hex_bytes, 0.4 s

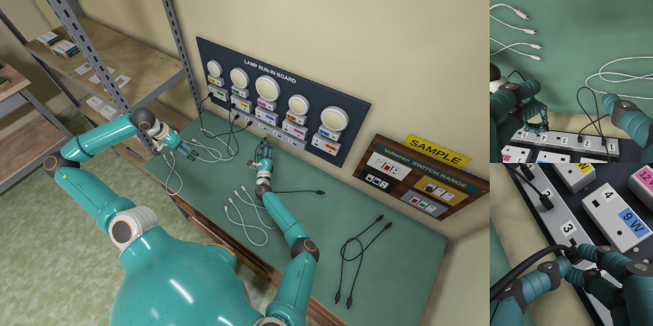R 22 895 696, 4 -12 99, 51 -85 -12, 0, tips 0 -7 143, 12 14 147, -12 -1 142. L -275 761 572, 36 93 11, -66 17 73, 60, tips 0 39 146, 12 -38 146, -12 -38 147. Base. Camera 1024, -6 83 55, 100 7 0

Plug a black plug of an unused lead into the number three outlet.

85679D9CF78080A81CFFF800800800800800800800800800800800800800800800844800800800800800800800800800800800800
